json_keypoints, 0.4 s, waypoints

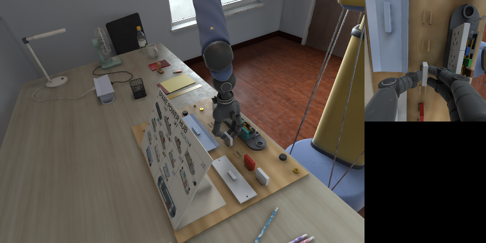R 709 -241 64, -7 1 -100, -97 24 7, 7, tips 0 -16 176, 15 13 178, -15 13 178. Camera 1191 188 707, -41 -64 -65, -77 62 -13
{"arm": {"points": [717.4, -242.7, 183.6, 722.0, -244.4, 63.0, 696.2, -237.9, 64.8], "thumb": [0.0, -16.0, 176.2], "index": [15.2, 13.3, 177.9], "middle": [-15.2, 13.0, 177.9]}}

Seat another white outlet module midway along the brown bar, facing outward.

{"arm": {"points": [693.7, -242.8, 226.0, 695.8, -244.4, 105.6, 676.5, -239.5, 106.9], "thumb": [0.0, -1.3, 170.5], "index": [15.2, 1.8, 173.9], "middle": [-15.2, 1.1, 173.9]}}
